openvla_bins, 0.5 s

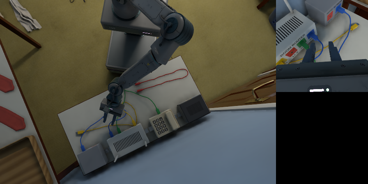R -151 152 980, -26 79 55, -94 -33 3, 33. Camera 1938, 0 -12 -99

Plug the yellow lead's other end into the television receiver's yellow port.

83 143 130 128 137 198 76
